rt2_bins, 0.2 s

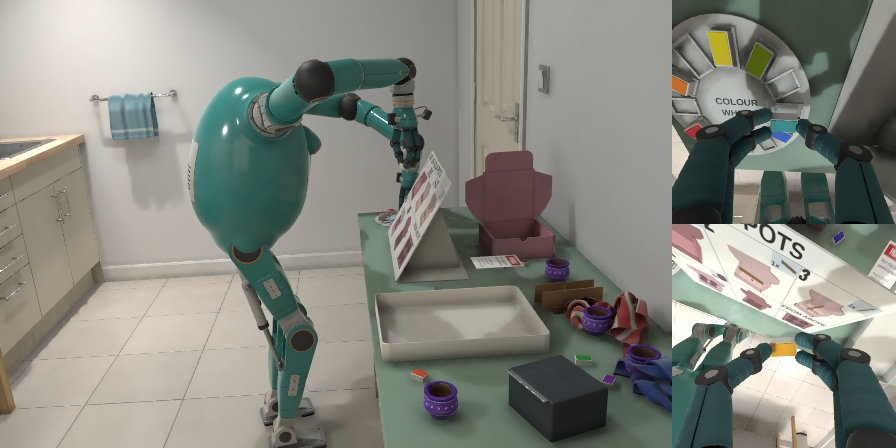R 338 -402 302, 0 0 -100, 21 -98 0, 25, tips 0 -22 145, 12 20 146, -12 20 146. L 458 -58 48, -14 5 -99, -26 -97 -1, 25, tips 0 21 145, 12 -21 146, -12 -21 147. Base. Camera -234 -1960 660, 22 93 -30, 97 -25 -7

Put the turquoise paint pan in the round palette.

0 128 128 128 128 128 128 235 128 128 128 128 128 128 128 128 128 128 127 126 128 128 128 234 128 130 129 128 126 129 128 127 129 128 128 128
